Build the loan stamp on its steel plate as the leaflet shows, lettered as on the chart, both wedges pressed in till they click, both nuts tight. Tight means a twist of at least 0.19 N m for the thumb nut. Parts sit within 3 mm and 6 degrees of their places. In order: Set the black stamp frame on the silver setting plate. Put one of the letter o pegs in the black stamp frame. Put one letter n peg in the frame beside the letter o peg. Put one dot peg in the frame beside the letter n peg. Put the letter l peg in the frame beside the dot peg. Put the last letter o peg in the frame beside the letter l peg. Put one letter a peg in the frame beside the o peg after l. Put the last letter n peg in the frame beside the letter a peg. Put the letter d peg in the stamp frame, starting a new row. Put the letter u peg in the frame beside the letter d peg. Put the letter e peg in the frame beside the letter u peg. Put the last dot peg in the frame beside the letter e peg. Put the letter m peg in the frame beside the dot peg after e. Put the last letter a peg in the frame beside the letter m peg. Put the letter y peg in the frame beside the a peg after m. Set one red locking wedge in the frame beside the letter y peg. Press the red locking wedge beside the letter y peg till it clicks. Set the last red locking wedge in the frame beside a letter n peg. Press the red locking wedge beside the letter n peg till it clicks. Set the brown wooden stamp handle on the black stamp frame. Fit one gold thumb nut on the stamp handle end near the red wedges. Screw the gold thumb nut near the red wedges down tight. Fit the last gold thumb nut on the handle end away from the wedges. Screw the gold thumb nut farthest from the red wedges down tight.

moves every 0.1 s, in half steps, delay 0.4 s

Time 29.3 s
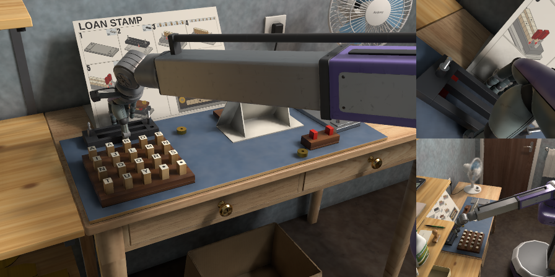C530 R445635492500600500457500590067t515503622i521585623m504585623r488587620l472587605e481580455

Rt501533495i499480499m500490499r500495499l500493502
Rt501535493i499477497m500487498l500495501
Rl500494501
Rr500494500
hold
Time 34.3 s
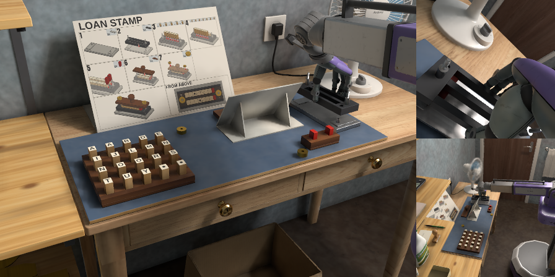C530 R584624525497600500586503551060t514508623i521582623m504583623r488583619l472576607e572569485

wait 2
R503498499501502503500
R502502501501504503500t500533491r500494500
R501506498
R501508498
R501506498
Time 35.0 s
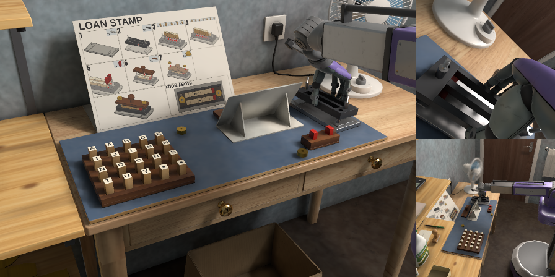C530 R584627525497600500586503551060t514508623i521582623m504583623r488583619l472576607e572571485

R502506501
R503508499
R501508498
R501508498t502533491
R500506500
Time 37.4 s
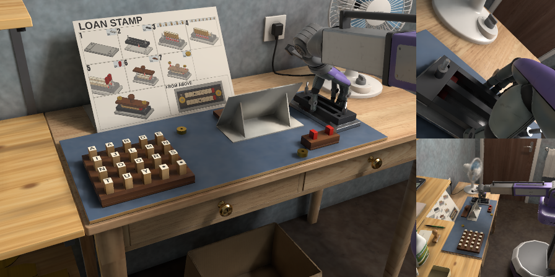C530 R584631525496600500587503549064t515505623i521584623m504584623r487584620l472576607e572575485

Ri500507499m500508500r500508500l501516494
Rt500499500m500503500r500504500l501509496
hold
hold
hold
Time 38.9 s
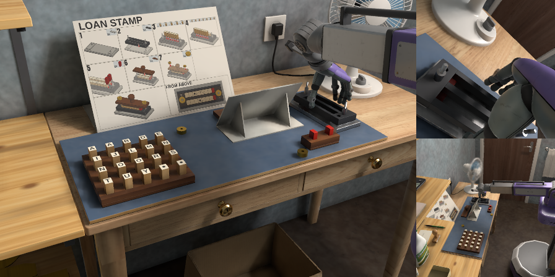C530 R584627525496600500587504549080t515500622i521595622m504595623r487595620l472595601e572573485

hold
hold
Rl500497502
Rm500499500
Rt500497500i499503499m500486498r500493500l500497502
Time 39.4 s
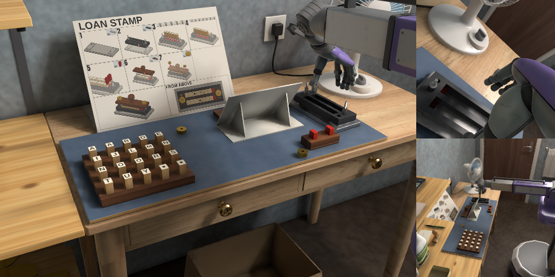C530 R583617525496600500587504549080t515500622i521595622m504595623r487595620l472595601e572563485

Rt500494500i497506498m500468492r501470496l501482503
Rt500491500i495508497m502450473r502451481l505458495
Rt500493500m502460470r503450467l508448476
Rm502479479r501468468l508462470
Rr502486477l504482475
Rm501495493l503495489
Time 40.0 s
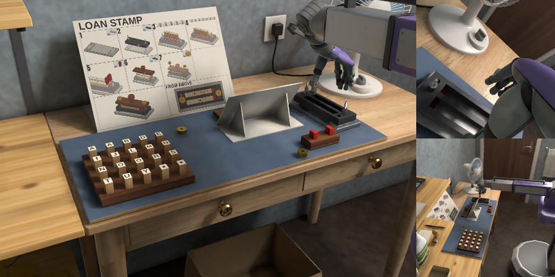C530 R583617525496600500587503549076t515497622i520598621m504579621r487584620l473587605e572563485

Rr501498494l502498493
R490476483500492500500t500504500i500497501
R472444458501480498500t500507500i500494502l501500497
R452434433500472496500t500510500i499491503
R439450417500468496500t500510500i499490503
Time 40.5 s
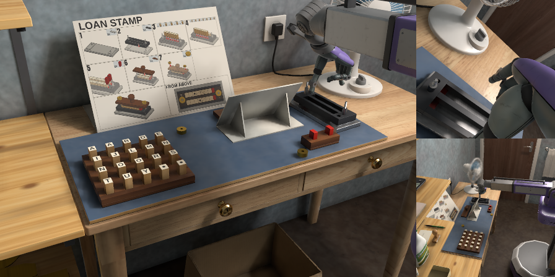C530 R583617525496600500587503549065t515490622i516603619m506538590r491532581l481533575e572563485

R430478411500468496500t500511500i500490502
R425496409499468497500t500511500i500489502
R422506410499468497500t500509500i500489501
R419510411499468497500t500507500i500489501
R416512414499468497500t500506500i500490500
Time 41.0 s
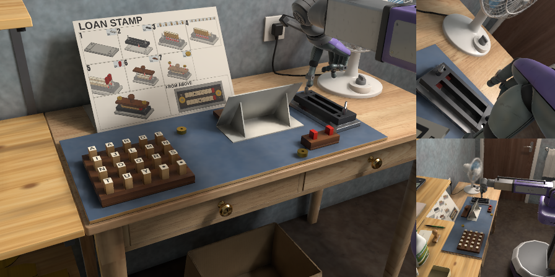C530 R575607514498600500578501563049t515500622i515594621m507536587r491531578l481532571e567555471

R415512418499468497500t500505500i500490500
R411510421499468497500t500505500i500494500
R409510422497468497500t500507500i500495500
R407510426496468498500t500508500
R406510429498468499500t500508500
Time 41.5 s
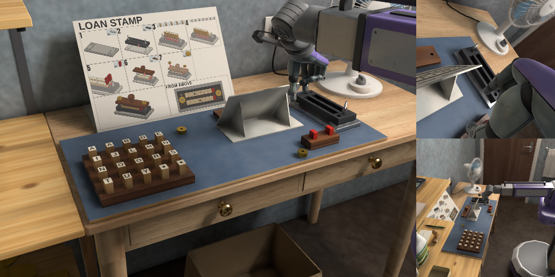C530 R555608492502600500557499582027t515514622i515577623m507536587r491531578l481532571e556556447

R404510433498468499500t500506498i501490499m500500498r500500498l501500499
R401512436499468497500t500502500i500499500m500500499r500500499l501500500
R397512439499468497500
R396510443499468497500
R395510445498468499500
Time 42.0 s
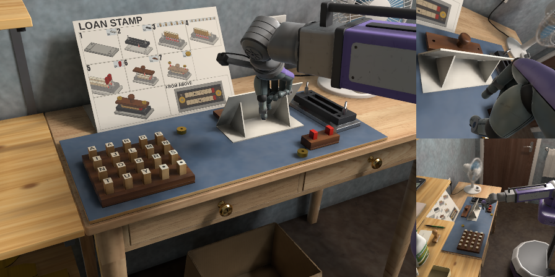C530 R532611473506600500532498595013t515524623i515569623m507536587r491531578l481532571e542558428

R392510448498468499500
R392510452499468497500
R391510456499468497500
R389510459499468497500
R387508461499468497500
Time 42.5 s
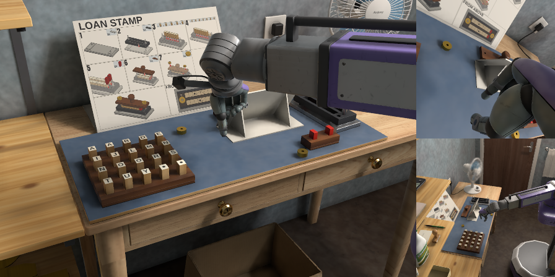C530 R506614458509600502505497600011t515526622i515568623m507536586r491531578l482532570e526561415

R385508464499468497500
R386510467498468499500
R398518474498470499500
R415530481498474499500
R444528488498484499500
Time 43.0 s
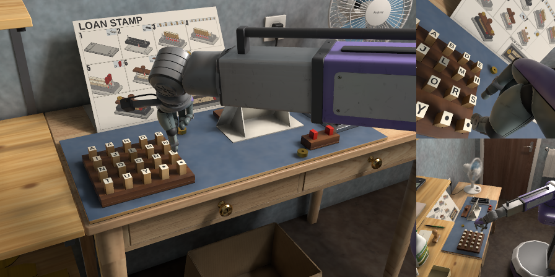C530 R479616447512599505478498598011t515526622i515568623m507536586r491531578l482532570e506564408

R474516496499492502500
R496502500499498502500
hold
hold
hold
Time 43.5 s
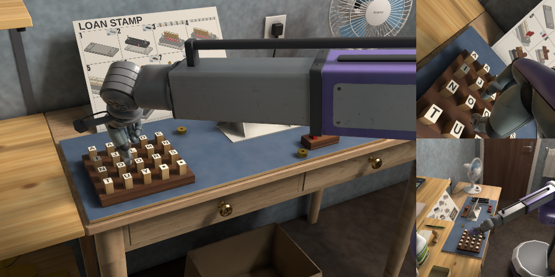C530 R456622440513599506457500590011t515526622i515568623m507536586r491531578l482532570e488568405

R500500500
R499508502
R498518504500502500500
R498524504
R499524502
R500516500
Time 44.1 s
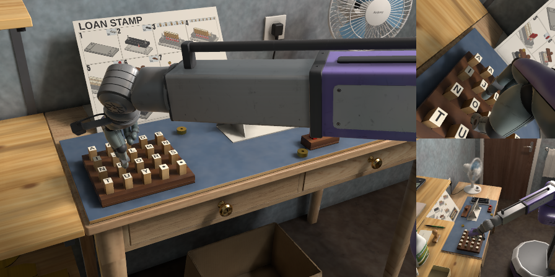C530 R455622440513599506456500590011t515526622i515568623m507536586r491531578l482532570e488568405

hold
hold
hold
Rt500504499i500495499
Rt500506499i501494499
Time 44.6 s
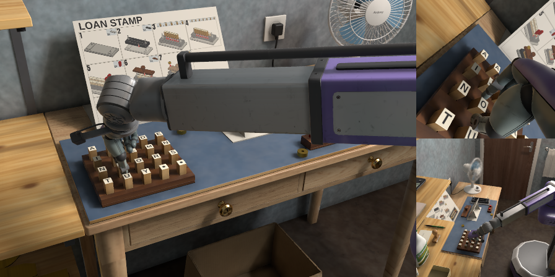C530 R454628441513599506456500590011t515526622i515568623m507536586r491531578l482532570e487573406

Ri500496500
Rt500504500i500501500
Rt500503500i500501500
Rt500504500i501497499
Rt500504500i500498500
Rt500502499i499502500
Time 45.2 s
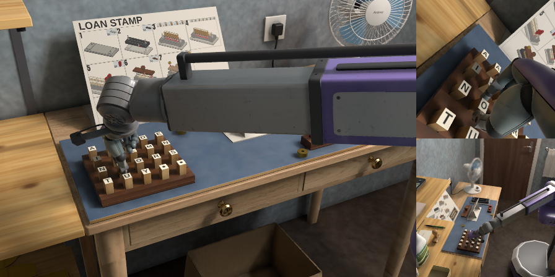C530 R454628441513599506456500590003t515531622i516563622m507536586r491531578l482532570e487573406

Rt500506497i500497499m500500498r500499498l501500499
Rt501510496i502490498m500498496r500499496l502499496
Rt501510496i502487497m500498496
Rm500498496r500499496l502499496
Ri501489498m500498496r500499496l501499496
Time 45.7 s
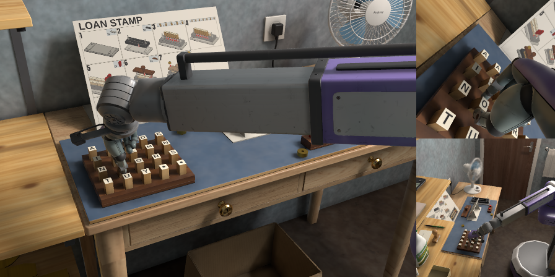C530 R454628441513599506456500590001t515534622i515565623m507536586r491531578l482532570e487573406

Rm500499496r500499496l501499496
Rt501510497m500499496r500499496l501500496
R502492501t501513496i502488497m500499496r500499496l501500497
R502462501m500499496r500499496l501500497
R507432503500498500500m500499496r500499496
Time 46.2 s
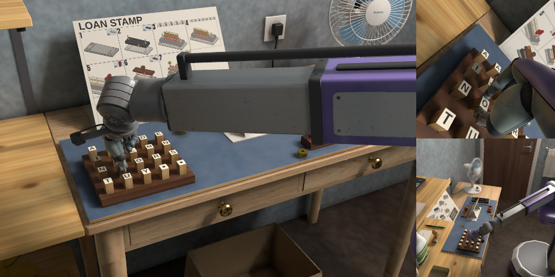C530 R454628441513599506456500590000t515535621i516563622m507533579r492530572l483530563e487573406

R533424515500488500500i502487497m500500496r500500496l500501498
R561438531501476498500
R586462543499468497500t502512496m500500497r500500497l500501499
R598484551499464497500
R603496555499464497500m500500498r500500497
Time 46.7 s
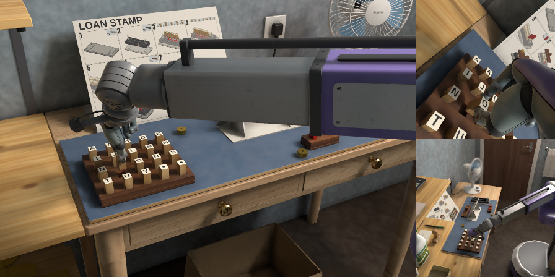C530 R455619441513599506455500589000t515536621i516563622m507532574r492528567l483530559e487568406

R605498555500464496500
R605498555500464496500
R603498555500466496500
R603498555500466496500
R605498555498466495500
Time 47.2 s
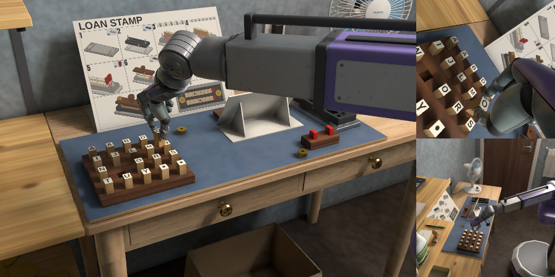C530 R477613453513599509432502573000t515536621i516563622m507532570r492529564l483531557e511560417

R606496554497464497500
R605496555499464497500
R603496555500464496500
R603498555500464496500
R605498555500464496500
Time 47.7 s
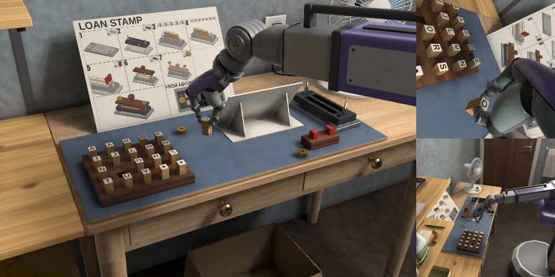C530 R502613467513598512413505550000t515535621i516563622m507532570r492529564l483531557e537559431

R606498554500464496500
R605498555500464496500
R605498555498464495500
R605498555498464495500
R605498555498464495500
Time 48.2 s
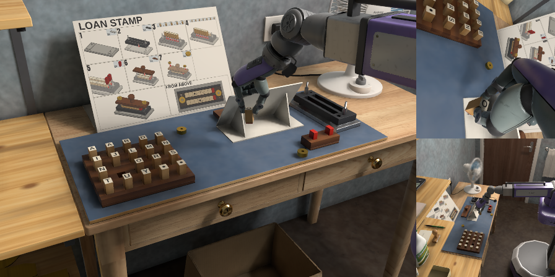C530 R528613481511598515402508521000t515535621i516563622m507532570r492529564l483531557e561558448

R605498555500464494500
R603498555500464494500
R603500555500466496500
R603504555498466495500
R603510555499464493500
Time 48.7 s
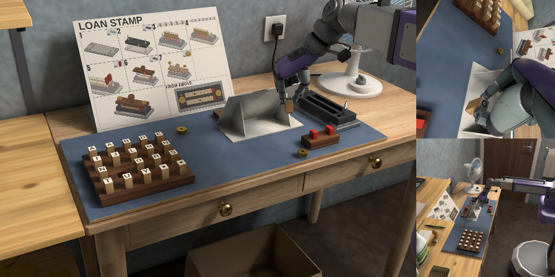C530 R554613495509598517401511489000t515535621i516563622m507532570r492529564l483531557e582558467

R594516551499466493500
R567528536500476496500
R536534519500486496500
R513524505
hold
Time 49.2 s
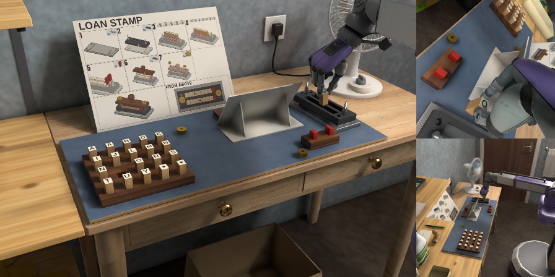C530 R579614508506598520409514460000t515535621i516563622m507532570r492529564l483531557e601558486

R501498498500500500500
R501498498
hold
R500502500
R500504500
R499508497499500502500
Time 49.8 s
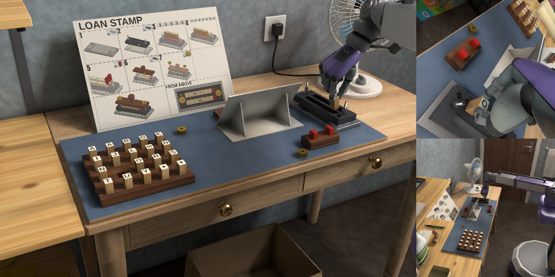C530 R586619512506598520414515452000t515535621i516563622m507532570r492529564l483531557e607563494

R499508497
R497504497
R495502496498500499500
R493500495496500498500
R501502498491500505500
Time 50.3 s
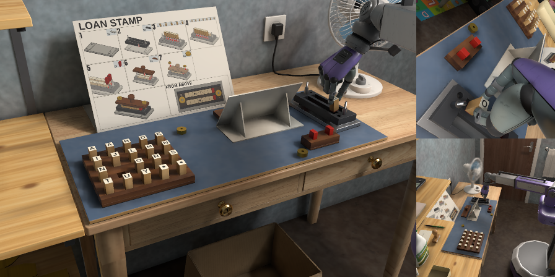C530 R586621512505598519414514452000t515535621i516563622m507532570r492529564l483531557e608564494

R507504503487500512500
R511506505485502516500
R510508502488502514500
R509510499490500513500
R509510499494500510500
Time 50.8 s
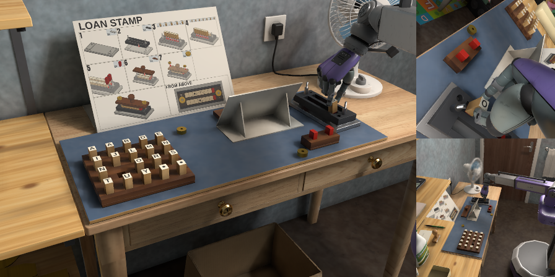C530 R585622512504599515413511451000t515535622i516563622m507532570r492529564l483531557e607565495

R507510499t503512496
R503510497
R501510498
R501506498
hold
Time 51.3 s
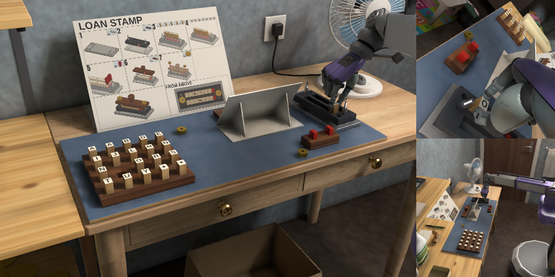C530 R587624512493600507413497451000t515535622i516563622m507532570r492529564l483531557e613571500

hold
hold
hold
hold
R501500498
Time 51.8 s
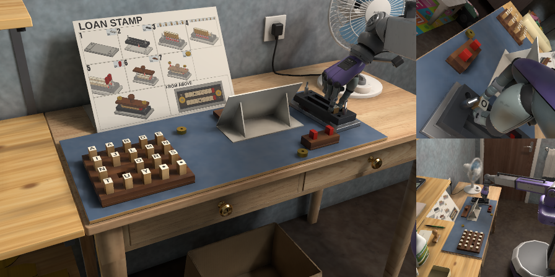C530 R587626512493600507413497452000t516535622i516563622m507532570r492529564l483531557e614573500

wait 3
Rt501509497i501491498
Rt500503499i500497499r500500499
R501496498t500499500i500501500r500500501
Rr499500500
Rt500499500r500500499
Rt500499500i500501500r500500499
Rt500497500i499503501
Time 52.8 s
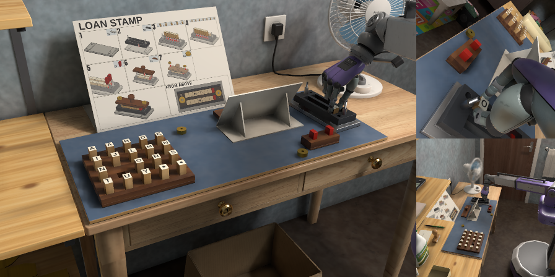C530 R587626512493600507413497452000t516535622i516564622m507532570r492529564l483531557e614573500

Rt500493500i499505501m500500503r500500503l500500502
Rt500494500i500503500m500502511r499501506l500500508
Ri500501500m500502509l500499508
Rm500501505r499503506l500501506
Rm499501506r500502505l500501503
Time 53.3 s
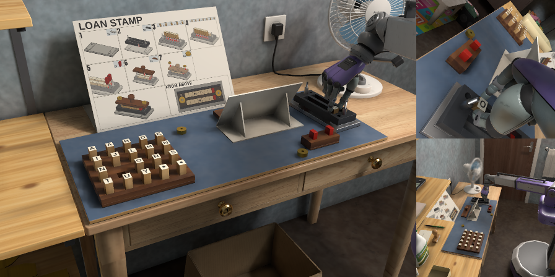C530 R587626512493600507413497452003t516532622i515567623m507532570r492529565l483531557e614573500

R500494500r500501503l500501502
R501484498i500499500m500501505r500500502l500501502
R495472496500502500500m500501503r500500503l500501505
R471454486500512500500m500501502
R445440476500526500500t499500500m500501502l500501502
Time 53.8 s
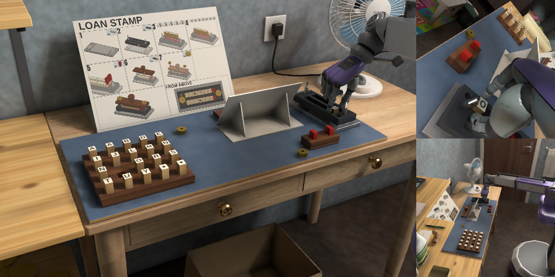C530 R587626512493600507413497452010t516527622i515569623m506534582r492531574l482531565e614573500

R422444464501536498500m500501501l500500502
R410458457503538499500m500501501l500500501
R404468455502540501500
R403472456502542501500
R401476456502542501500
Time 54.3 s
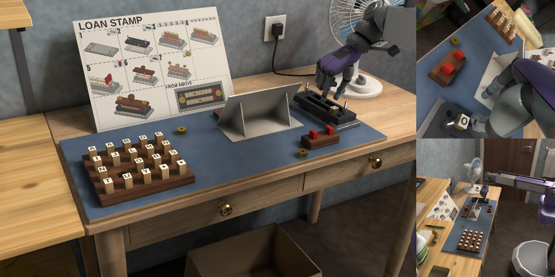C530 R579616509494600507408497462010t515527622i515568623m506535586r492531578l482532570e610565496

R400478455502540501500
R400478455502540501500
R401480456502542501500
R401480456502542501500
R400482455502542501500
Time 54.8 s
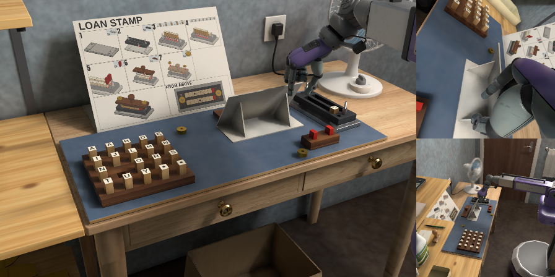C530 R555609498499600509400499496010t515527622i515568623m506536587r492531578l482532570e592558476

R400486455503540499500
R400492455503540499500
R401504458502540501500
R401516458502540501500
R403526456502542501500
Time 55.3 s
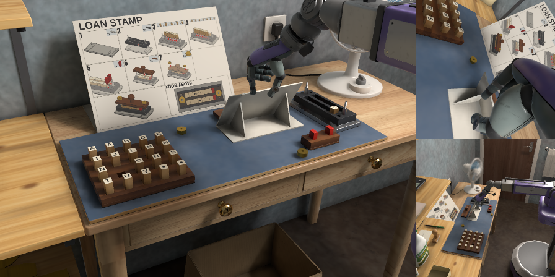C530 R530605487503599510405500532010t515527622i515568623m506536587r492531578l482532570e571554457

R405528457503542499500
R405532457503540499500
R403532458502540501500
R404532459502542501500
R411534460502540501500
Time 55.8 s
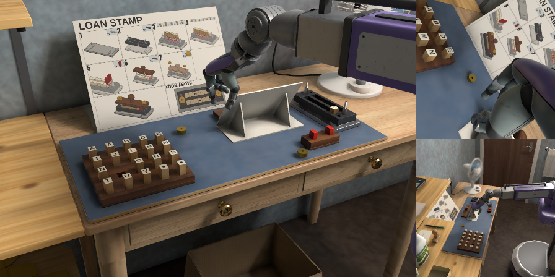C530 R506608477508599509422501562010t515527622i515568623m506536587r492531578l482532570e545555441

R424540465502536501500
R441544474500528500500
R469530485500516500500
hold
R503498499
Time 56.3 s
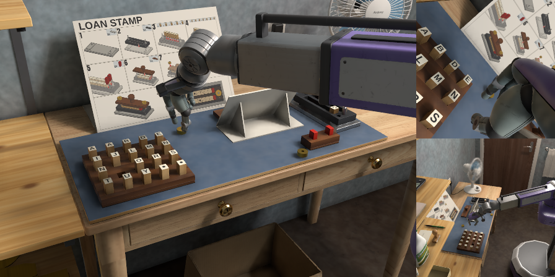C530 R482617466512599507448500585010t515527622i515568623m506536587r492531578l482532570e517563428

hold
hold
hold
hold
hold
R504498502
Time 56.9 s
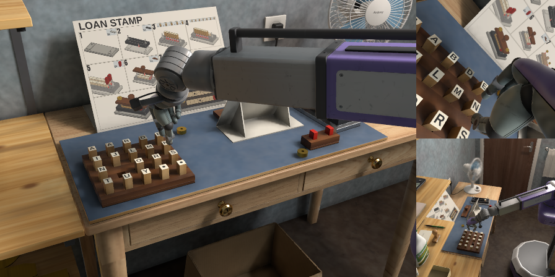C530 R476622464512599506456500590010t515527622i515568623m506536587r492531578l482532570e507568424

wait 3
R500508500
R500518500
R502524501
R502522501
R502514501500502500500
